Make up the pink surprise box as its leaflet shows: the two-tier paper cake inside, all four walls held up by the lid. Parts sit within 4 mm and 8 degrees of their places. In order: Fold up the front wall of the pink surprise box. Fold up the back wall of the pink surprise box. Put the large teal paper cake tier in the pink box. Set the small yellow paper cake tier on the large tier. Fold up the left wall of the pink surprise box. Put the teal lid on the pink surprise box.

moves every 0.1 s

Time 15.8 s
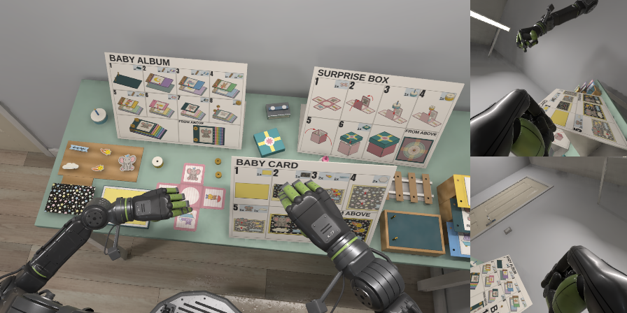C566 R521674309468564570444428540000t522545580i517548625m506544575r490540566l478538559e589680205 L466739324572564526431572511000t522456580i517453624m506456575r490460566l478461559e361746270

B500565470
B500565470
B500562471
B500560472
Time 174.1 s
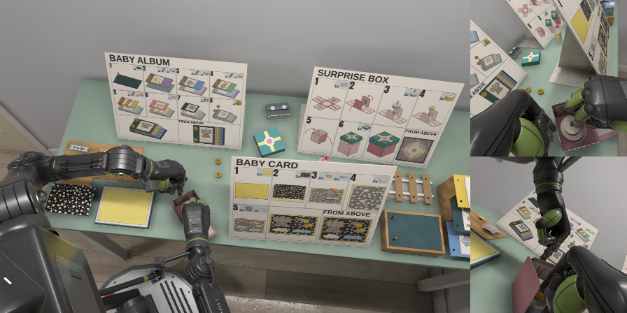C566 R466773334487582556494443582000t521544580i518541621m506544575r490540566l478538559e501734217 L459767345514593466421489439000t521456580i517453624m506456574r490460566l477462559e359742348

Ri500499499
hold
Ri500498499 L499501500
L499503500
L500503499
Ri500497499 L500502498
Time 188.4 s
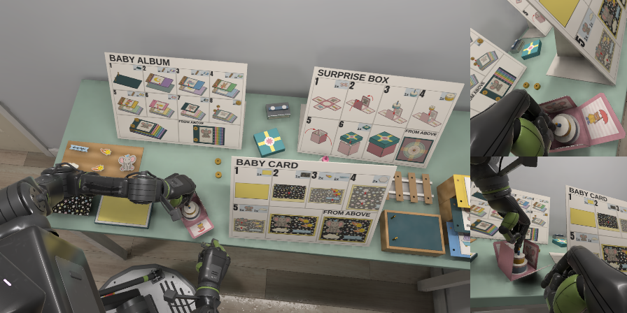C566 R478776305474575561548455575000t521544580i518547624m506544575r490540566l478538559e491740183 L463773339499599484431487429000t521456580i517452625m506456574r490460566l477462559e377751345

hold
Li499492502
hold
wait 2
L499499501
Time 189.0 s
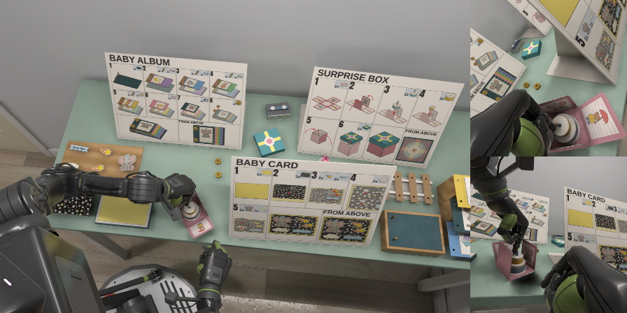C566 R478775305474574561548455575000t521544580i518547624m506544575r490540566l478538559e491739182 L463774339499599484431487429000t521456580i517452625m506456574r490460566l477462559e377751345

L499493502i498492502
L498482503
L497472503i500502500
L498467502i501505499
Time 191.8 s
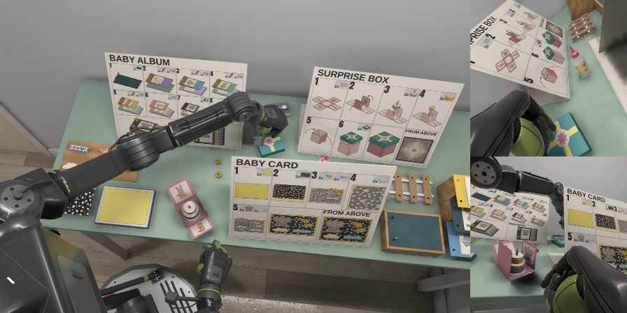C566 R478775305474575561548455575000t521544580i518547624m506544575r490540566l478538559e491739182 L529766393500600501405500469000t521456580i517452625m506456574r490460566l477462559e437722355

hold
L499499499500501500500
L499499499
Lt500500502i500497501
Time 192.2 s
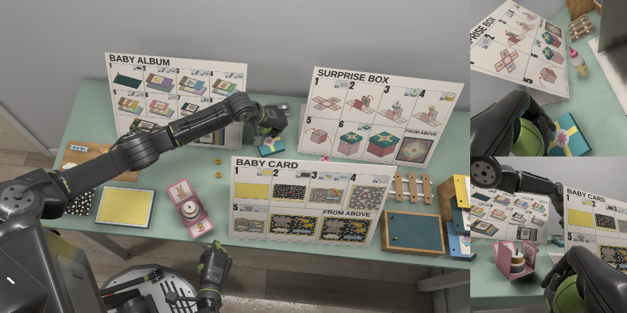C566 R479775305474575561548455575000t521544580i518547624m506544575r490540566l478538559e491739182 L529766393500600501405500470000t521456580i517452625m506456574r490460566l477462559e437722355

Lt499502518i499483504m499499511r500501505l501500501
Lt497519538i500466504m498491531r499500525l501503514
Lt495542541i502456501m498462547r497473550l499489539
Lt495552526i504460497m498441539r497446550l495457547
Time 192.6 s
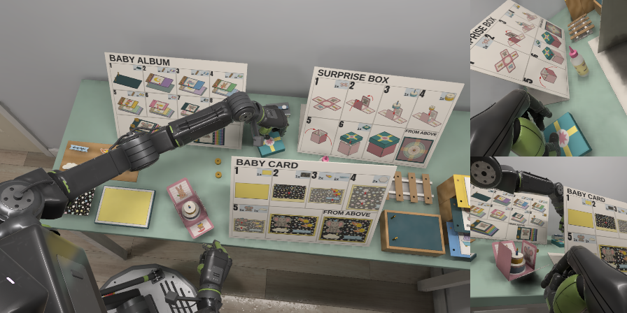C566 R479775305474575561548455575000t521544580i518547624m506544575r490540566l478538559e491739182 L529766393500600501405500470040t517481622i518415629m504437616r489451605l477461587e437722355

Li504471495m500447519r498436529l493434528
Lt499519498m501474502r500462508l496448507
Lt500507498m500490499r501483498l498472494
Lt500504499m500496500r500492499l500491496
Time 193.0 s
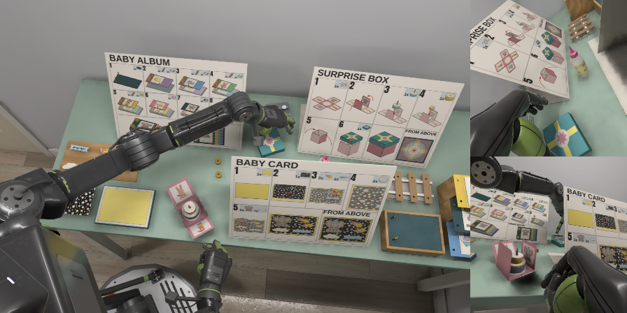C566 R479775305474575561548455575000t521544580i518547624m506544575r490540566l478538559e491739182 L529766393500600501405500470096t515511623i521394624m504396625r488398622l472399604e437722355

Ll500495497
hold
L499503499
L499514499500499500500
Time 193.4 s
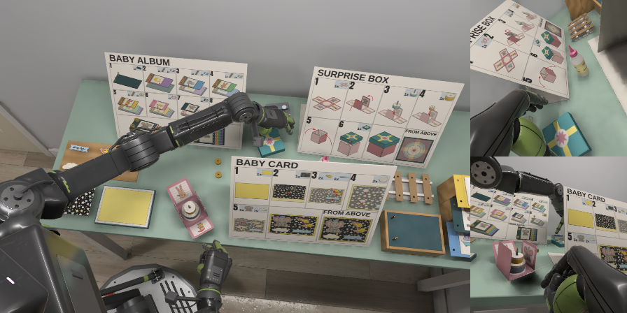C566 R479775305474575561548455575000t521544580i518547624m506544575r490540566l478538559e491739182 L529767393500600501405500469096t515512623i521394624m504394625r487393622l472398603e437722355

L498524499
L498528500500499500500
L499525500
L499518499
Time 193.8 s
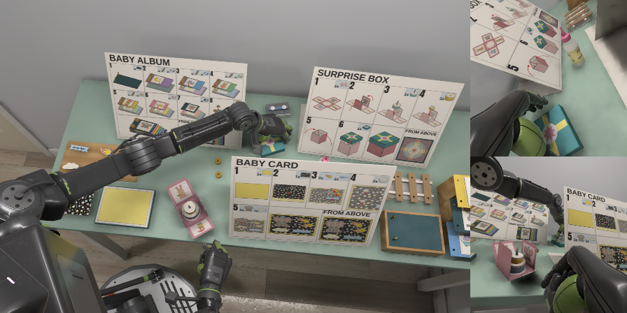C566 R479775305474575561548455575000t521544580i518547624m506544575r490540566l478538559e491739182 L529779393500600500405500468096t515512623i521394624m504394625r487393622l472398604e439723352

L498511500
L498505500
L499500499
hold
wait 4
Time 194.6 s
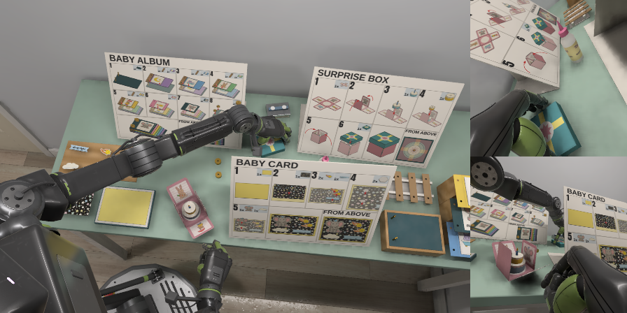C566 R479775305474575561548455575000t521544580i518547624m506544575r490540566l478538559e491739182 L529782393500600500405500468096t515512623i521394624m504394625r487393622l472398604e439724352

L498497499
hold
hold
L499499499
Lt500497501i500503501m500503500r500504500l500504502
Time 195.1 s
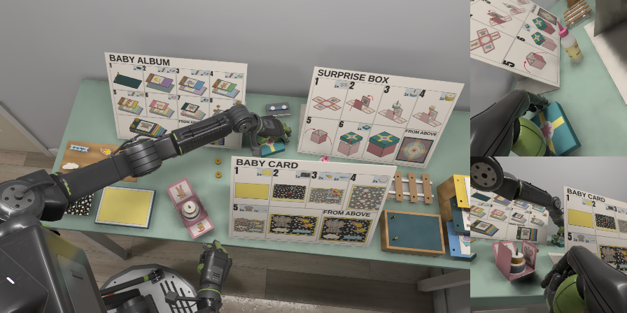C566 R479775305474575561548455575000t521544580i518547624m506544575r490540566l478538559e491739182 L529781393500600500405500468096t515512623i521394624m504394625r487393622l472398604e439724352

Lt500495501i500505501m500505500r500505500l500505503
Ll500505503
Lt500493501i500506501m500505500r500504500l500505502
Lt500494500i500506500m500505500r500504500
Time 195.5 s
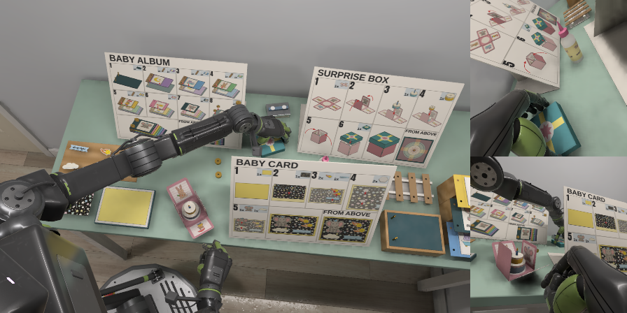C566 R479775305474575561548455575000t521544580i518547624m506544575r490540566l478538559e491739182 L529781393500600500405500468090t515505624i521401626m504400625r487399622l473407608e439724352

Lt500494500m500505500r500504500l500505502
Lt500496500i500504500m500505500r500504500l499506501
Lt500495500i500504500m500505500r500504500
Lt500494500i500505500m500505500r500504500
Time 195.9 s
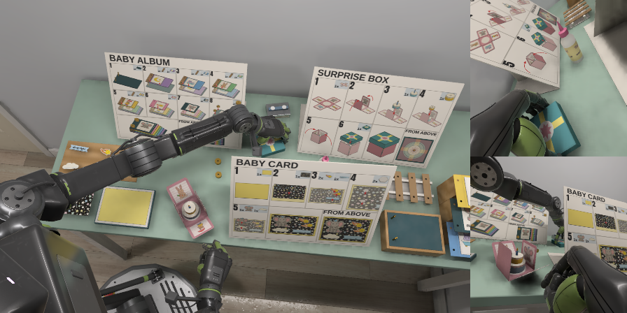C566 R479775305474575561548455575000t521544580i518547624m506544575r490540566l478538559e491739182 L529781393500600500405500468080t515500624i521406625m504406625r488404622l472415610e439724352

Lt500499500i500499500m500505500r500504500l500503500
Lt500491501i500503501m500502500r500506500l500495499
Lt500479501i500509501m500504500
L499498499t501468499i500516501m500507500r500503500
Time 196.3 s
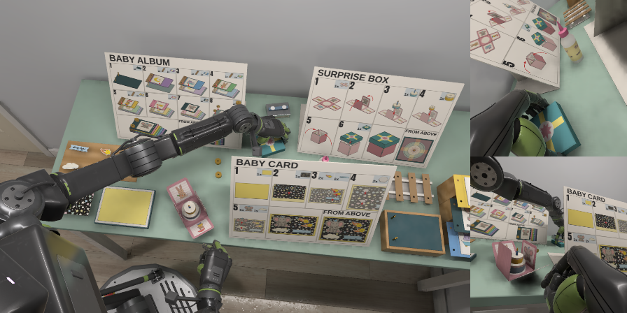C566 R479775305474575561548455575000t521544580i518547624m506544575r490540566l478538559e491739182 L529781393500600500405500468077t516498625i521407626m504407625r487407622l472411609e439724352

L499490499t501468498i500516500m500508500r500504500
L499479499
L498467500498499499500t500471497m500509499
L498458500495498498500r500505500
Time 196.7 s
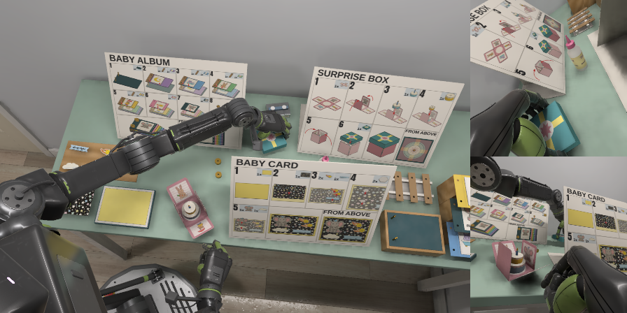C566 R479775305474574561548455575000t521544580i518547624m506544575r490540566l478538559e491739182 L529771393501600498406500467074t516496625i521407625m504407625r487407622l472410609e437724354

L497452500494498497500
L496448499494498497500
L491448496494498497500
L485451493493498498500
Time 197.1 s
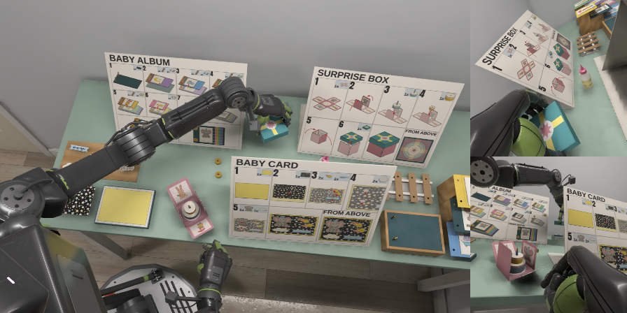C566 R479775305473574561548455575000t521544580i518547624m506544575r490540566l478538559e491739182 L526749391506599489407502464074t516497625i521407625m504407625r487408622l472410608e434721358

L476457489493498498500
L468464485493498497500
L460475481493498498500e468514510
L456485478493498498500
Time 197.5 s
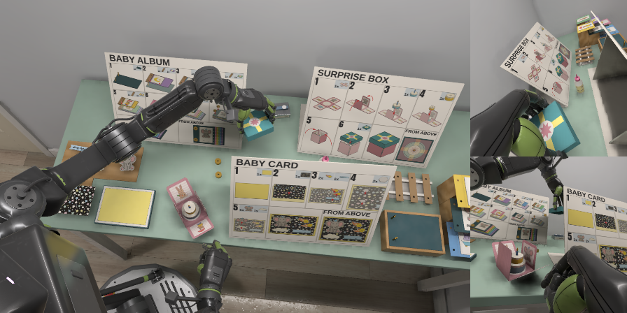C566 R479775305474575561548455575000t521544580i518547624m506544575r490540566l478538559e491739182 L512735384511597480408502460074t516497625i521407625m504407625r487408622l472410608e423725363

L454493477493498498500t499471498r501505500
L452497476492498498500
L452499476492498498500
L453501477493498498500
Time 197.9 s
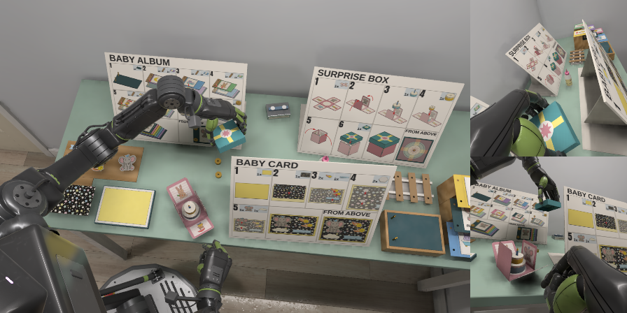C566 R478775305474575561548455575000t521544580i518547624m506544575r490540566l478538559e491739182 L492734374516594471410502457075t515497625i521408625m504407625r488408621l472410608e405734363

L453501476493498498500
L453501476493498498500
L453504476493498498500
L454508477492498497500e457518478
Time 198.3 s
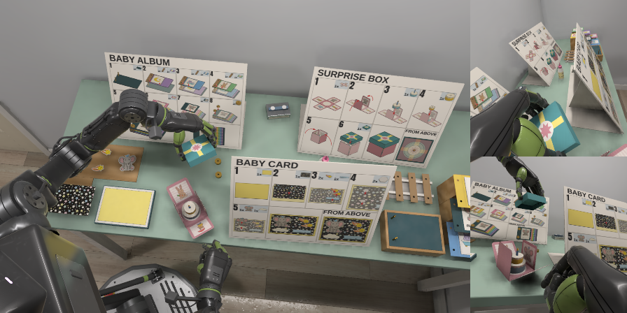C566 R478775305474574561548455575000t521544580i518547624m506544575r490540566l478538559e491739182 L472735363521591463411502454075t515497625i521408625m504407625r488408621l472410608e386741359

L456515478492498497500e457520469
L460523479493498498500e456519461
L469532484494498498500e462516458
L480538490494498498500e470514458
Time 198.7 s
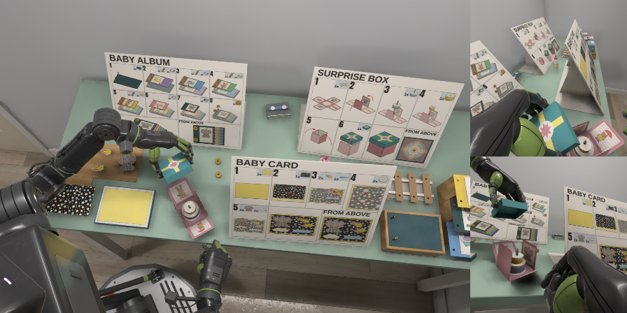C566 R478775305474575561548455575000t521544580i518547624m506544575r490540566l478538559e491739182 L457747355526585455413501451075t515497625i521408625m504407625r488408621l472410608e367749343

L489534495495499499500e482510468
L496527498497499500500
L499516500
hold
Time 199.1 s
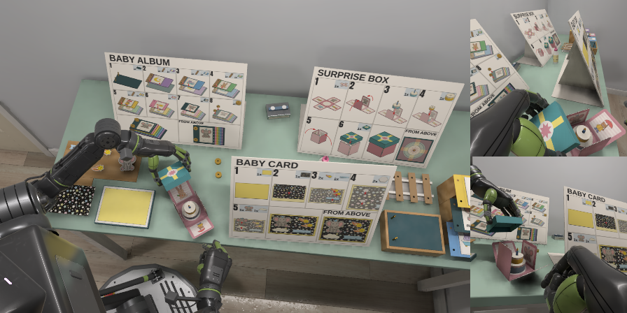C566 R478775305474575561548455575000t521544580i518547624m506544575r490540566l478538559e491739182 L455757355527583452414500450075t515497625i521408625m504407625r488408621l472410608e362752333

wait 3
L500499499
L501499499
hold
L500499499500500499500
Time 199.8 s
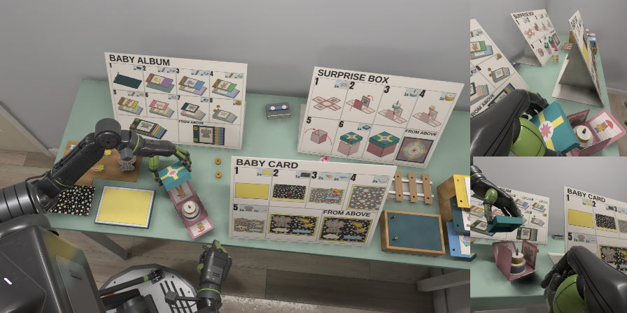C566 R478775305474575561548455575000t521544580i518547624m506544575r490540566l478538559e491739182 L456757355527583452414500450075t515497625i521408625m504407625r488408621l472410608e362752333

L500499499
hold
hold
R498501503e502500504 L500502497500501499500
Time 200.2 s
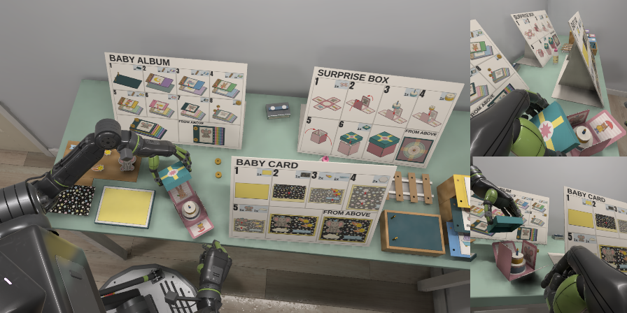C566 R478775305474575561548455575000t521544580i518547624m506544575r490540566l478538559e491739182 L456757354528583452413501450075t515497625i521408625m504407625r488408621l472410608e362752332

R495502508 L501505493499502498500
R494503509 L503510491499502498500
R494505508 L504513491
R496504506 L504514491
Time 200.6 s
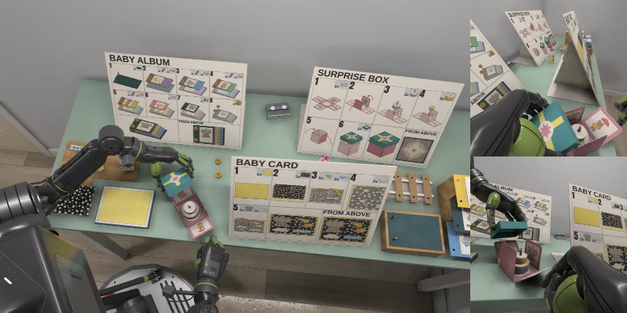C566 R476778309474575561548455575000t521544580i518547624m506544575r490540566l478538559e491741186 L457762351529582451412502452075t515497625i521408625m504407625r488408621l472410608e362753329

R497501505 L504512491
R497499504 L504508491
R497499504 L504503492t499471498m501508500
R496497506 L505497491503500502500
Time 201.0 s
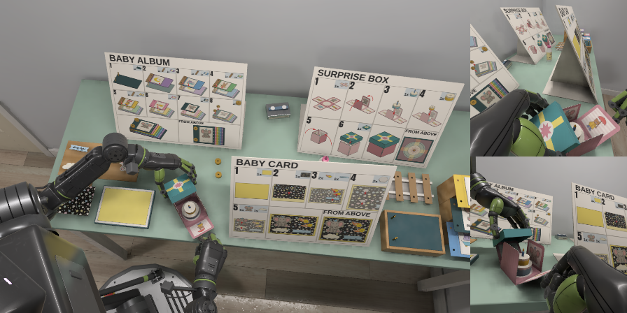C566 R475778311474575561548455575000t521544580i518547624m506544575r490540566l478538559e490743189 L459765347528583451412502452075t515497625i521408625m504407625r488408621l472410608e362754325

R494494509 L506493489506500503500
R492494511 L507493487508500504500
R492497513 L508494486508500505500
R493499512 L508495485508500505500
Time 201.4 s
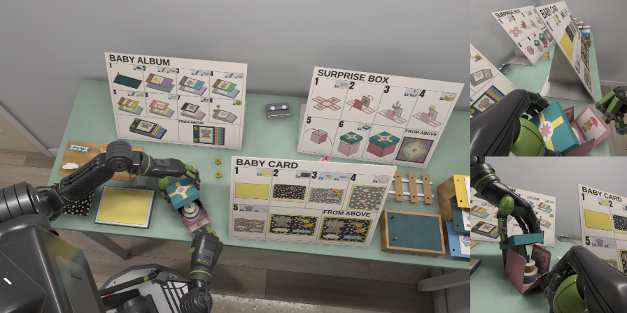C566 R472776317473575561548455575000t521544580i518547624m506544575r490540566l478538559e490744194 L462763342522589461412501452075t514497625i521408626m505407625r488408621l472410608e365755327

R494499510 L508496485508500504500
R494499509 L508497484508500504500
R494499508 L508498485508500504500t501471498r499505501
R495499507 L507499486506500504500
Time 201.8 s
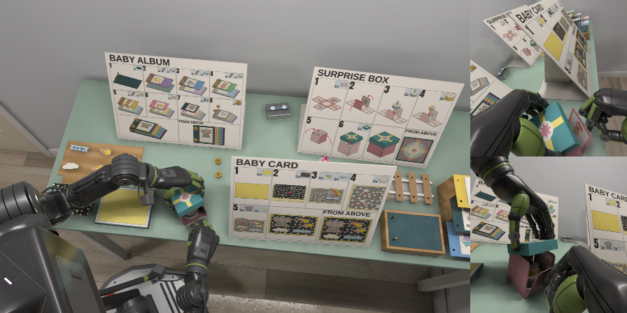C566 R469776321474575561548455575000t521544580i518547624m506544575r490540566l478538559e489746198 L466763337517595472412501452075t514497625i521408625m505407625r487407622l472410608e371757327

R496499506 L506500488505500503500
R498499503 L505501491508500504500
L503503493512500507500
L502503494514500508500
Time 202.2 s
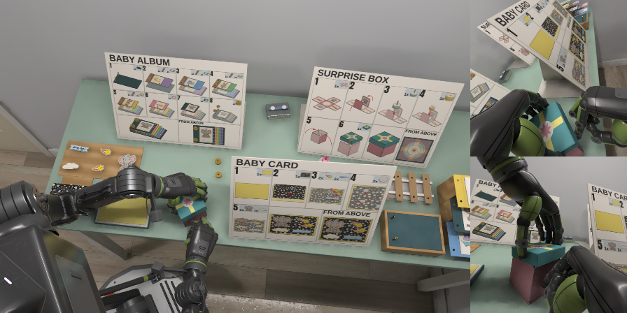C566 R469776322474575561548455575000t521544580i518547624m506544575r490540566l478538559e488747200 L467764334508599486412501452075t514497625i521408625m505407625r487407622l472410608e377758327

L502503495514500508500
R500499498 L501502497510501506500t502471498i499515501r501504500
R501499496 L500501499
R503499493 L499502500
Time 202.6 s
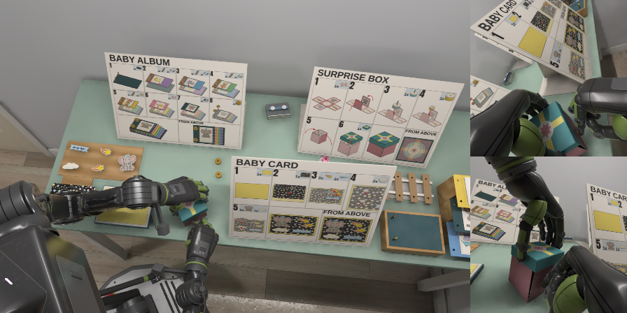C566 R469776321474575561548455575000t521544580i518547624m506544575r490540566l478538559e488746199 L467766333501600498412500453075t515497625i521407626m505407625r488407622l472410608e381758329

R504498491 L498503500
R506497487e507493488 L498504500
R508494484 L499504500
R510486481 L499504500
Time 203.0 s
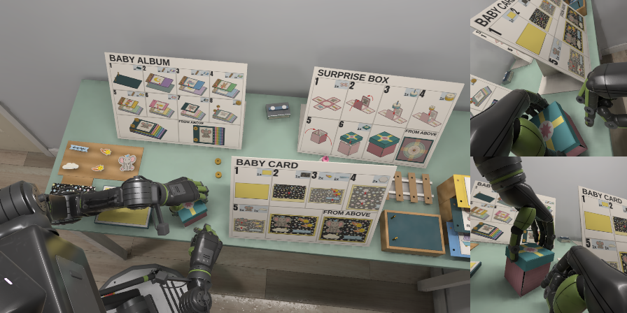C566 R472774315474575561548455575000t521544580i518547624m506544575r490540566l478538559e491744194 L467768334501600498412500453075t516497625i521407626m505407625r488407622l472410608e380758328

R511479480 L499503500500499500500
R507484487
R502493495 L500500499
hold
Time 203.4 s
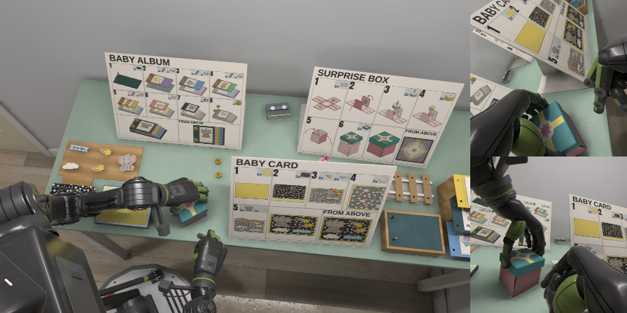C566 R475769311474575561548455575000t521544580i518547624m506544575r490540566l478538559e494739189 L467768334501600498412500452076t516497625i521407626m505407625r488407622l472410608e379758328

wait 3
L499500500
R499499500
hold
hold
L499502499
L499503499
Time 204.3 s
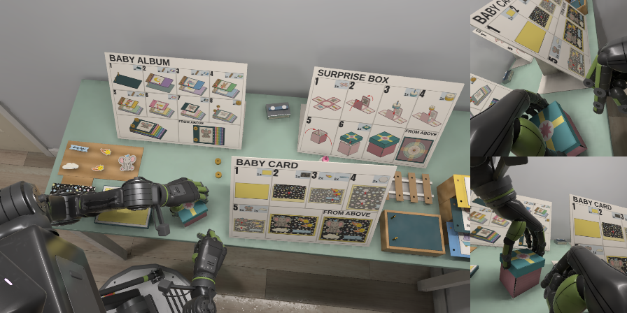C566 R475769311474575561548455575000t521544580i518547624m506544575r490540566l478538559e495739189 L467769334502600498412500452076t516498625i521407626m505406625r488407622l472410608e379758328

Lt499471498
L499503500
hold
R499499500
hold
L499501500
L498500500
L498500501
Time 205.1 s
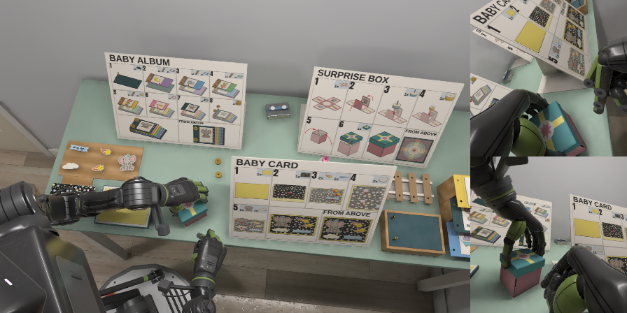C566 R475769311473575561548455575000t521544580i518547624m506544575r490540566l478538559e494739189 L467768334501600498412500452076t516498625i521407626m505406625r488407622l472410608e379758328

L498500502
L498501501
L499502500
hold
hold
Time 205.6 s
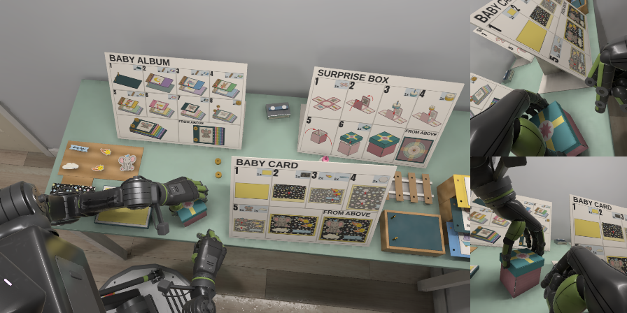C566 R475769311474575561548455575000t521544580i518547624m506544575r490540566l478538559e494739189 L467769335501600498412500452077t516498625i521406626m504406625r488407622l472410608e378758328

Lt499485500i500508500m500504500r500503500
Lt501500500i500501500m500501500r500501500
Lt500502500i500498500m500498500r500498500l500498500
Lt500504500i500496500m500496500r500495500l500496499
Lt499508500i500492500m500491500r500493500l500489495
L499500499t499509499i500493499r500492500l500490495
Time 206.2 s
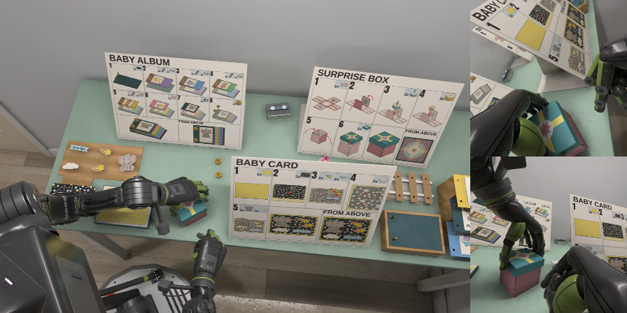C566 R475769311474575561548455575000t521544580i518547624m506544575r490540566l478538559e494739189 L467769335501600498412500452091t515506625i521399626m504400625r488401622l472404606e378758328

Lt499505500i500497500m500496500r500495500
hold
L499495499
L499487500l499497499
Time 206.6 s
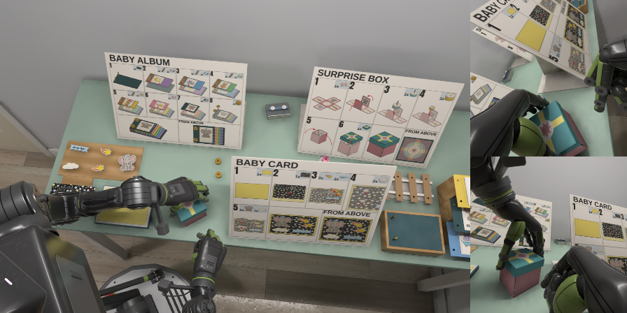C566 R475769311474575561548455575000t521544580i518547624m506544575r490540566l478538559e495739189 L466768334501600498412500452096t515508624i521398626m504398625r488397622l473401605e378758328

L500478500i500499500
L500471499
L499469499
L499470499
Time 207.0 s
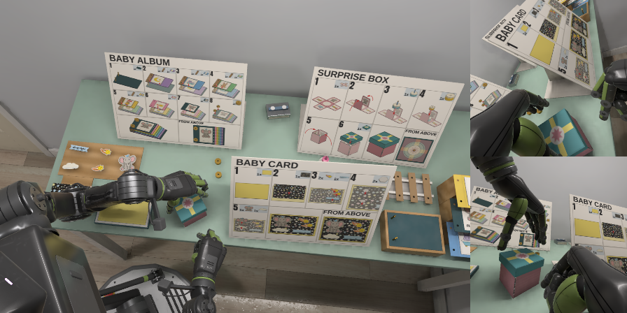C566 R475769311474575561548455575000t521544580i518547624m506544575r490540566l478538559e494739189 L466756334502600498412500452095t515508624i521399626m504398625r488397622l472398604e386758331

L499477500
L499489500500501500500
hold
hold
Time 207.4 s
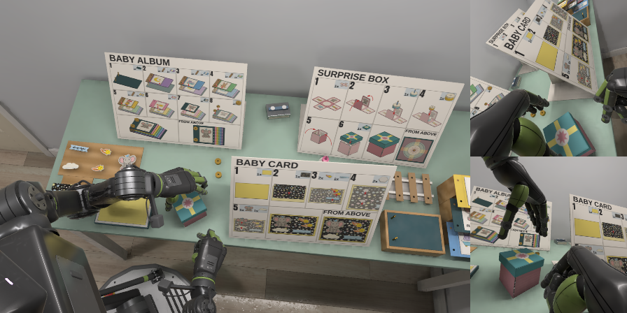C566 R475769311474575561548455575000t521544580i518547624m506544575r490540566l478538559e494739189 L466752334502600498412500453095t515508624i521399626m504398625r488397622l472398604e391757333

R501483496 L514496508
R503467492 L527493519
R509463483 L524492530
R514467474e517467475 L512492538
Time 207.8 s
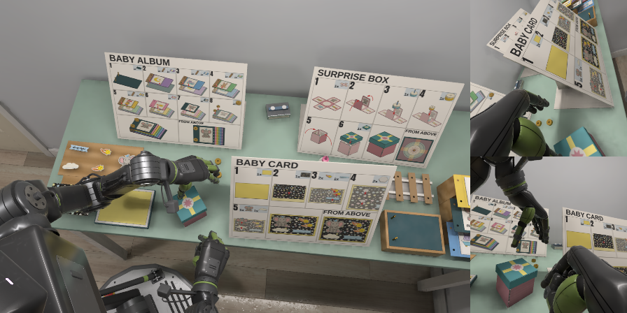C566 R478756306474575561548455575000t521544580i518547624m506544575r490540566l478538559e499732186 L475749345501600497412500452095t515508624i521399626m504398625r488397622l472398604e399755337

R517474465 L493493541
R519482460 L475496540
R520488459 L465498537501500500500
R519492461 L462498535
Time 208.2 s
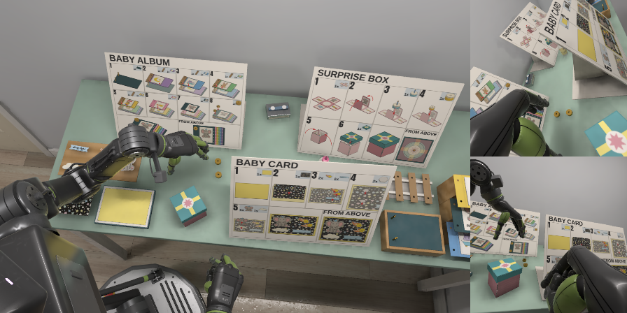C566 R487749289474575561548455575000t521544580i518547624m506544575r490540566l478538559e501717168 L465748362501600498412500453095t515508624i521399626m504398625r488397622l472398604e390752344

R516495468 L462499534
R513496476 L462500533
R507497487 L463501532e471496499
L465500531e476497498
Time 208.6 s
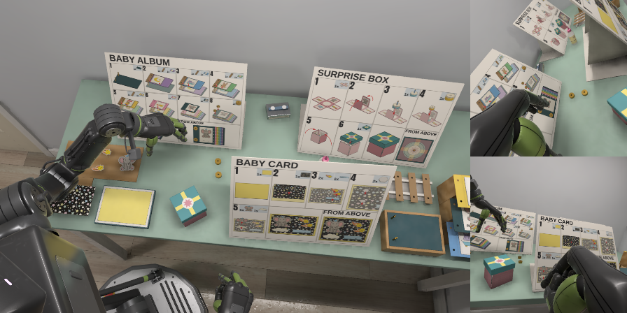C566 R491748280474575561548455575000t521544580i518547624m506544575r490540566l478538559e497709158 L448748376502600497412500453095t515508624i521399626m504398625r488397622l472398604e375750345

L471499525
L478499518
L488500510
hold
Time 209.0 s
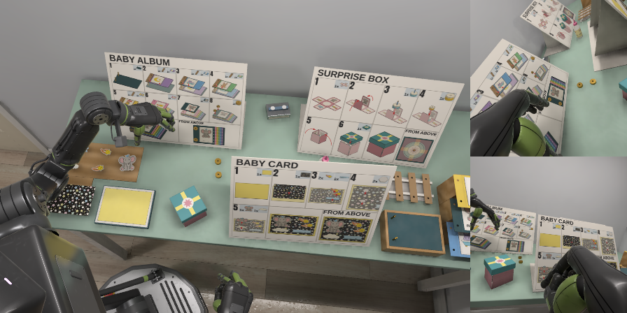C566 R491748280474575561548455575000t521544580i518547624m506544575r490540566l478538559e498709158 L441748383502600497412500453095t515508624i521399626m504398625r488397622l472398604e369749345

L499499499
hold
Ri499501500
Rt500501508i499509503m500499504r500499501
Rt498492529i499528504m499502520r500498513l501499506
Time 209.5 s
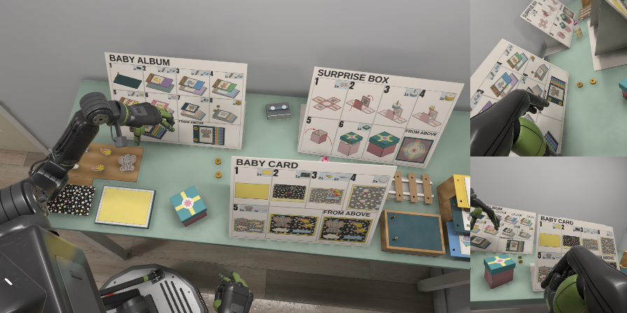C566 R491748280474575561548455575000t521544582i517548624m506544575r490540567l478538559e498709158 L441748383502600498412500453095t515508624i521399626m504398625r488397622l472398604e369749345

Rt496468543i501543504m498522542r498509538l500501527
Rt495449534i502549498m498555545r497546553l497525546
Rt497454516i503535496m499553530r496562541l493560538
Rt498471501i503521496m500538509r498552518l494563516
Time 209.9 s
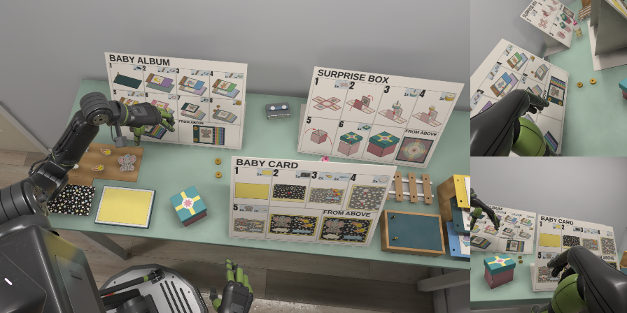C566 R491748280473575561548455575077t516500625i519597627m504588626r487576622l474561606e498709158 L441748383502600498412500453095t515508624i521399626m504398625r488397622l472398604e369749345

Rt499487498m500519500r501527501l498539498
Rr501513498l500514495
hold
Rr500504499
